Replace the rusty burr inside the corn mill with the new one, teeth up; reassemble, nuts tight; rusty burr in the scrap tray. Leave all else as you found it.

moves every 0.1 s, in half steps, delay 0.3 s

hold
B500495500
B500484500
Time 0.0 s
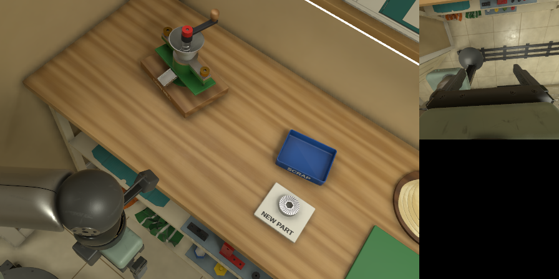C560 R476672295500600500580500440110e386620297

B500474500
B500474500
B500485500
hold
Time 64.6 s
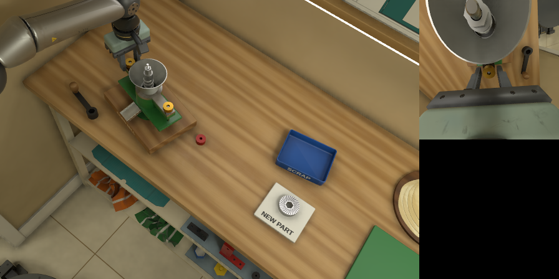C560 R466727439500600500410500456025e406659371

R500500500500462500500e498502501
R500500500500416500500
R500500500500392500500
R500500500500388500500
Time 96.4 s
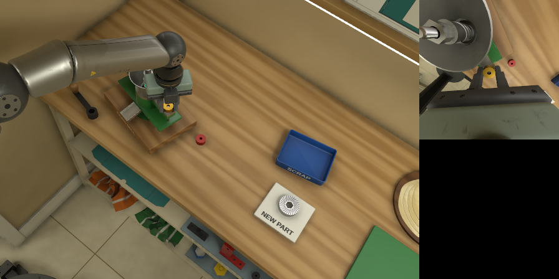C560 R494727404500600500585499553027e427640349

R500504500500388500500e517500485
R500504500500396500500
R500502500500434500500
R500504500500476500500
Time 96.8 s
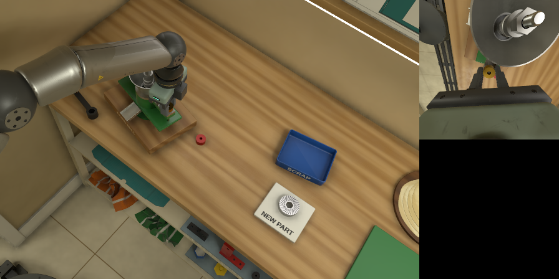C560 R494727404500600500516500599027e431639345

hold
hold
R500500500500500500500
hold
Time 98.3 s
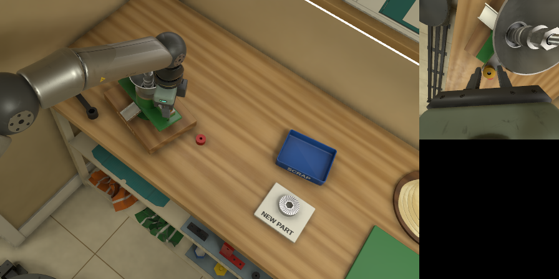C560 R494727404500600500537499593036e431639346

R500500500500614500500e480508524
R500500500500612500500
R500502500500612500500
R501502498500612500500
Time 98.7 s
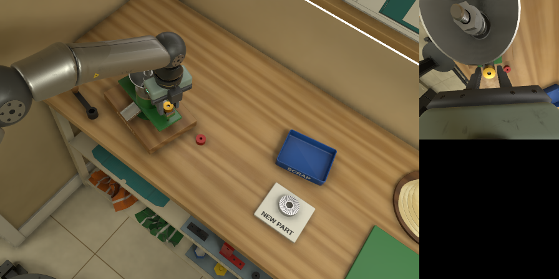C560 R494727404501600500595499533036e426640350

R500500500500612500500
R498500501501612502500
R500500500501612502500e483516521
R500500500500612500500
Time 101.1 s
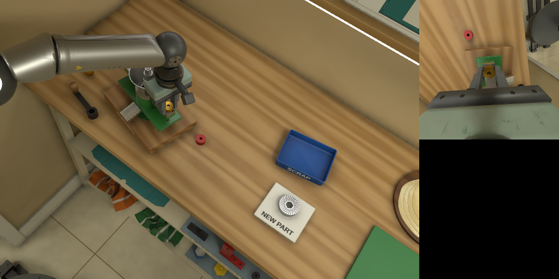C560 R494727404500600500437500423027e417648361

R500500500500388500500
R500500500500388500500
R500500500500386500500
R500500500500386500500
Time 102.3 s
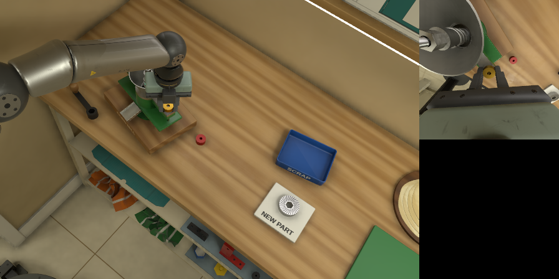C560 R494727404500600500595500531027e428640349

R500500500501388502500
R500500500500390500500
R500500500500426500500
R500500500500472500500
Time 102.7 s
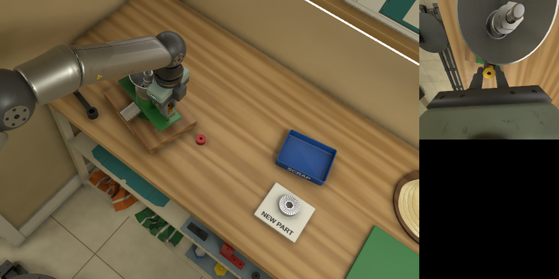C560 R494727404500600500530500596027e431639345

hold
hold
R500500500500500500510
R500500500500500500509
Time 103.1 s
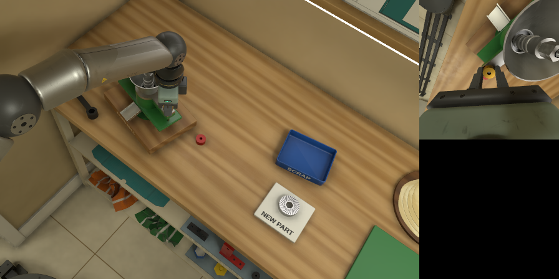C560 R494727404500600500496500600027e433639343

hold
hold
R500500500500518500500
R500500500500562500500
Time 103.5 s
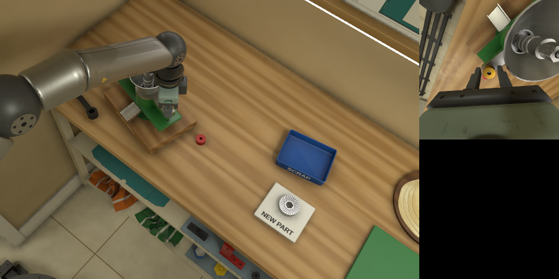C560 R494727404500600500496500600036e433639343

R500500500500598500500
R500500500500610500500
R500500500500612500500
R500500500500612500500e477506523
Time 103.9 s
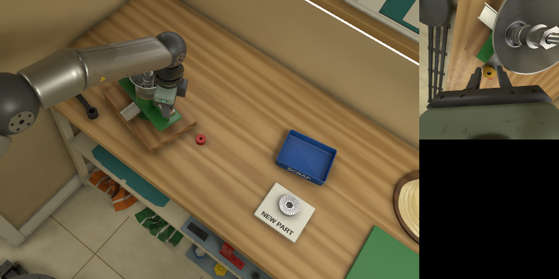C560 R494727404500600500547500588036e431639345

R500500500500612500500
R498500501500612500500
R500502500500612500500
R500502500500612500500
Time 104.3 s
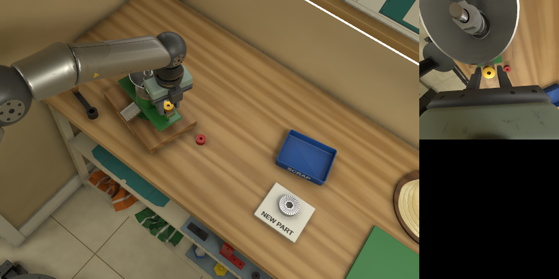C560 R494727404500600500597499522036e427640350

R500500500500612500500
R500498500500612500500
R500500500500612500500e482514524
R500502500500612500500
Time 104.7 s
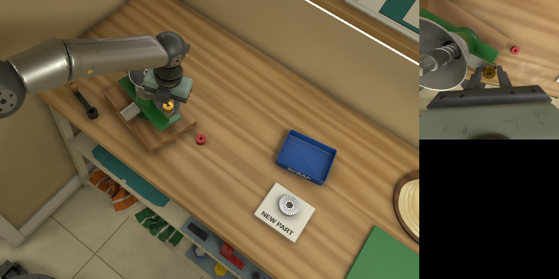C560 R494727404501600500587499450036e423642353

R500500500500612500500
R500500500500612500500
R500500500500612500500
R500500500500612500500
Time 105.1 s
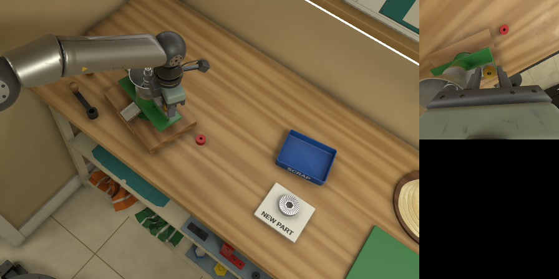C560 R494727403500600500508500400036e420645358

R500500500500612500500e486518518
R500502500500612500500
R500500500500612500500
R499500498500612500500
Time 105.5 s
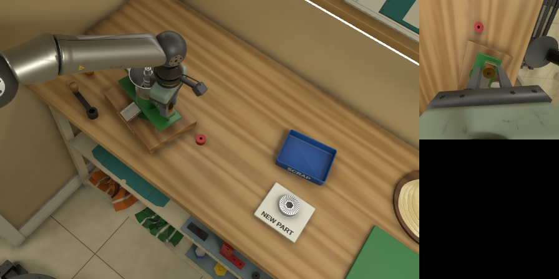C560 R494727404500600499438499421036e417648361

R500500500500594500464
R501500502500550500500
R500500500500514500500
R500500500500502500500
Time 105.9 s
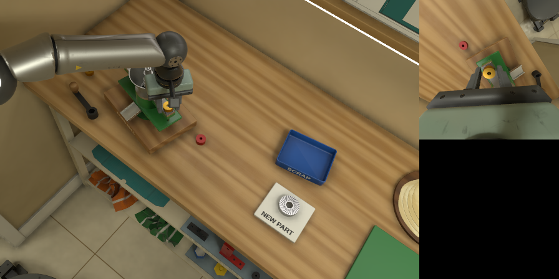C560 R494727404499600500400499494027e415651364

R500500500500482500500e497504503
R500500500500438500500
R500500500500402500500
R500500500500390500500
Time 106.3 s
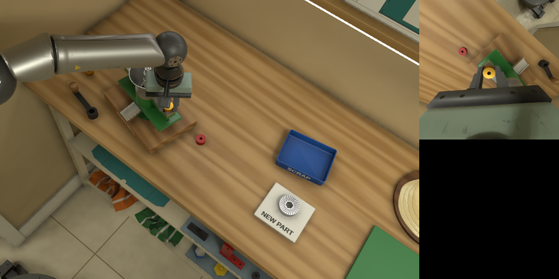C560 R494727404499600500400499491027e415652365

R500500500500388500500
R500500500500388500500
R500500500501388502500
R500500500501388502500e511488487
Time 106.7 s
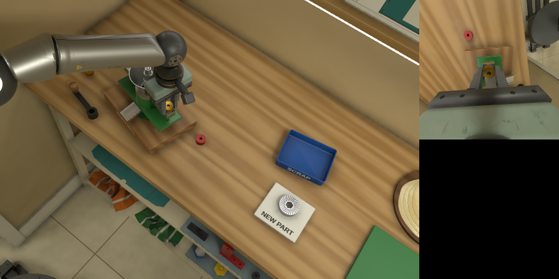C560 R494727404500600499445499417027e417648361

R500500500500386500500
R500500500500386500500
R500500500501388502500
R500500500500388500500
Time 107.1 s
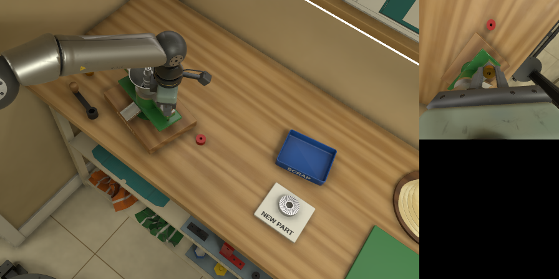C560 R494727404500600500528499404027e420645358

R500500500500388500500
R500500500500388500500e514492484
R500500500500388500500
R500500500500388500500
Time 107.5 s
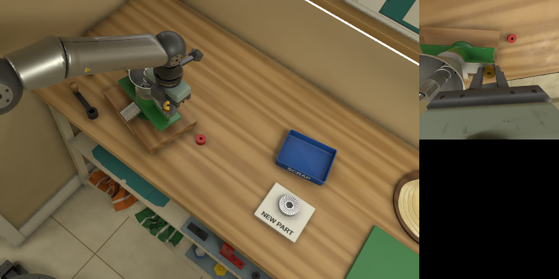C560 R494727404500600500591500458027e423642354

R500500500500388500500
R500500500500388500500
R500500500500388500500e515496486
R500500500500388500500
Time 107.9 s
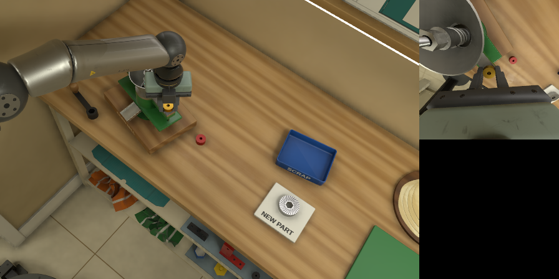C560 R494727404501600500595499530027e427640349

R500500500500388500500
R500500500500388500500
R500500500500404500500
R500500500500448500500
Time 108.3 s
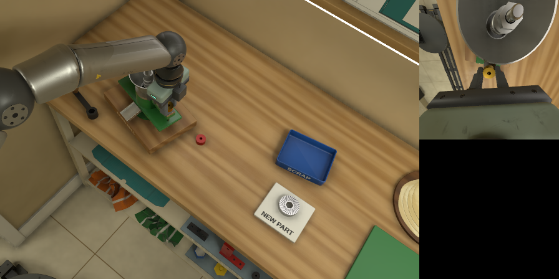C560 R494727404500600500540499592027e431639345

hold
hold
R500500500500500500510
R500500500500500500509
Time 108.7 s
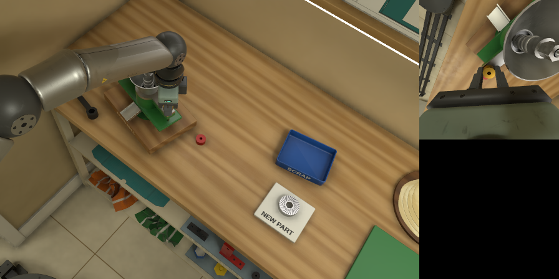C560 R494727404500600501496499600027e433639343

hold
hold
R500500500500504500500
R500500500500538500500
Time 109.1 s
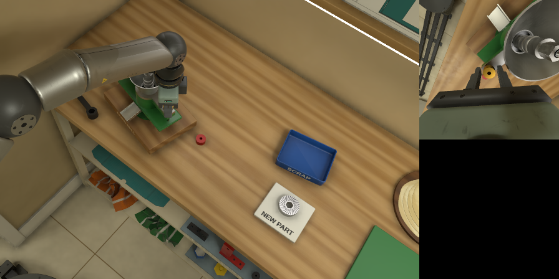C560 R494727404500600501496499600036e433639343

R500500500500582500500
R500500500500606500500
R500502500500610500500e478506525
R500502500500610500500
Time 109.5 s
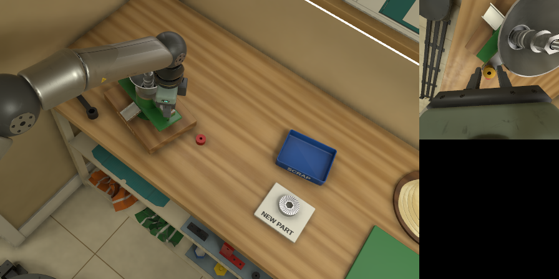C560 R494727404500600501527499596036e432639344

R499500502500610500500
R500498500500612500500
R500500500500612500500
R500502500500610500500
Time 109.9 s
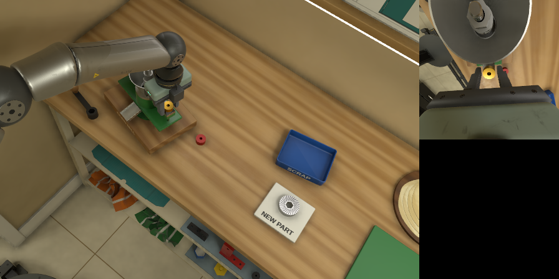C560 R494727404501600500594499534036e427640349

R499502498501610502500
R500500500501610502500e481512522
R502498499498610501500
R500500500498610501500
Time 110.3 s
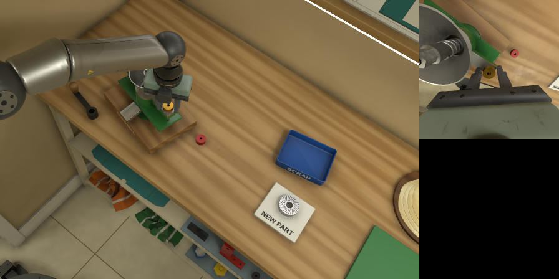C560 R494727404500600500592500462036e424642353

R500500500500612500500
R500500500500612500500
R500502500500610500500
R500502500500610500500
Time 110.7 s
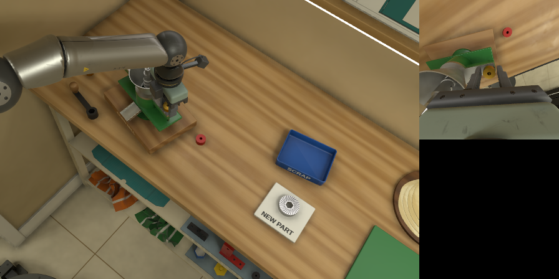C560 R494727404500600500532500405036e420644357

R499500498500610500500e483516519
R500500500500610500500
R500500500500612500500
R500500500500610500500
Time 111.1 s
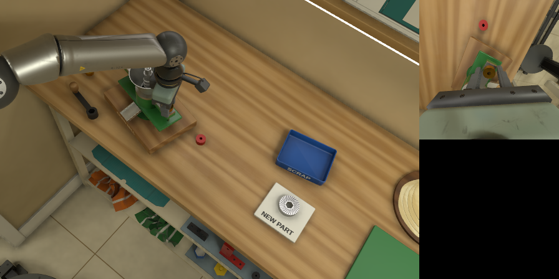C560 R494727403500600500451500413036e417647361

R500500500500610500500
R501500502500612500500
R500500500500612500500e488520516
R500500500500610500500
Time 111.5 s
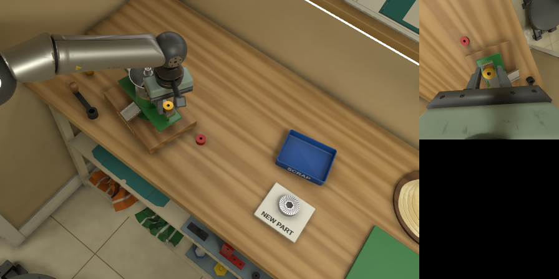C560 R494727404500600500401500489036e415650364

R500500500500608500464
R500500500500574500500
R500500500498528501500
hold
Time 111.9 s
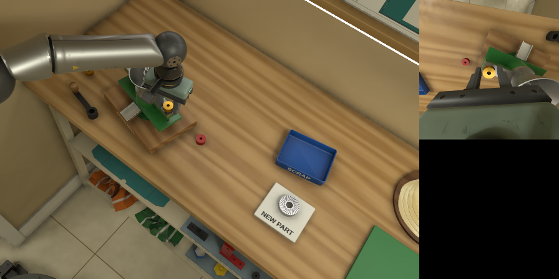C560 R494727404500600501419499558026e413654367

R500500500500500500500
hold
hold
R500500500500452500500
R500500500500406500500e504488493
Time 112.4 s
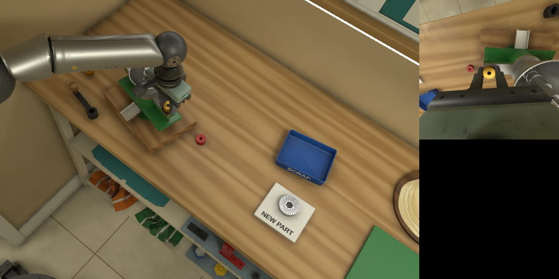C560 R494727404500600500427500568025e413655367

R500500500500390500500
R500500500500390500500
R500500500500390500500
R500500500500390500500e509486487
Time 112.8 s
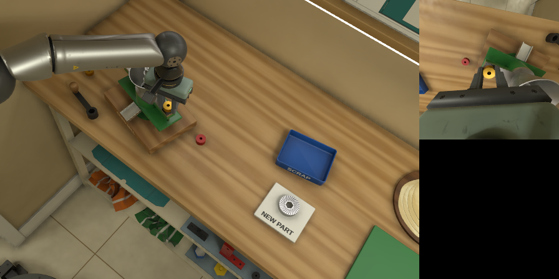C560 R494727404500600500402500519025e414652365

R500500500500388500500
R500500500500388500500
R500500500500390500500
R500500500500390500500e511488487
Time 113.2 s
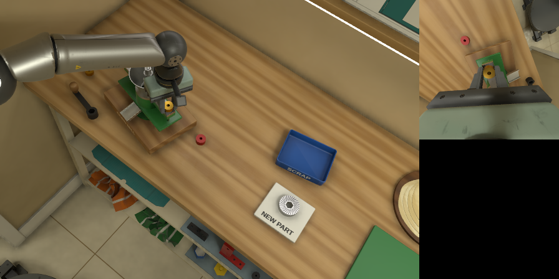C560 R494727404500600500421500439025e416649362

R500500500500390500500
R500500500500388500500
R500500500500388500500
R500500500500390500500
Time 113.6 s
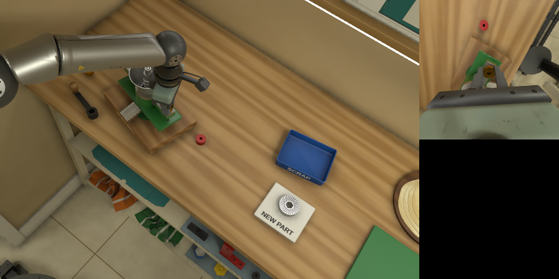C560 R494726404500600499493500400025e419646359

R500500500501390502500e513490486
R500500500500388500500
R500500500500388500500
R500500500500390500500
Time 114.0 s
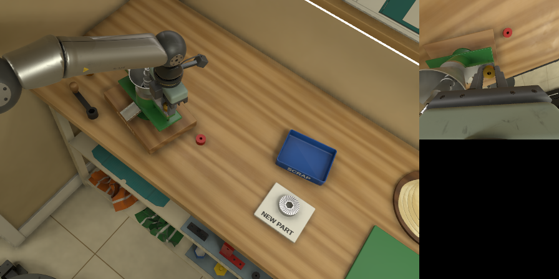C560 R494726404500600500570500429025e422643355

R500500500500390500500
R500500500500390500500
R500500500500388500500
R500500500500390500500e515498486
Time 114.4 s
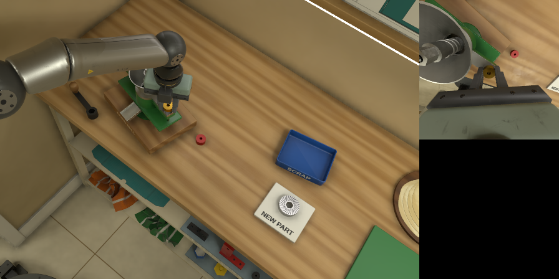C560 R494726404501600500599499516025e426641351

R500500500500390500500
R500500500500388500500
R500500500500388500500
R500500500500398500500
